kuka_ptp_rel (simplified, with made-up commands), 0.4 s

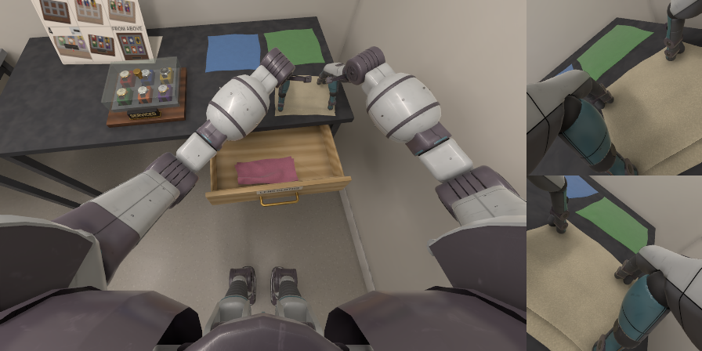R joints 40 37 -38 88 35 -59 21, 760 -261 859, 2 0 -100, 99 17 2, 118, tips 22 -9 152, 30 129 154, 6 129 155. L joints 44 7 -44 82 6 -74 41, 754 -70 860, 2 -1 -100, -100 5 -2, 118, tips 25 9 152, 30 -129 154, 6 -129 154. Torso joints 565. Base. Head 0 66. Camera 90 0 1522, 41 0 -91, 0 -100 0

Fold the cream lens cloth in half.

R: PTP_REL {A1 0.14, A2 0.10, A3 0.08, A4 0.30, A5 0.09, A6 -0.34, A7 0.06}
R: GRIP(116.1)
L: PTP_REL {A1 0.05, A2 0.07, A3 0.13, A4 0.37, A5 0.01, A6 -0.30, A7 0.03}
L: GRIP(114.5)
L: SET_thumb({thumb_x -2.5, thumb_y -0.4, thumb_z -0.1})
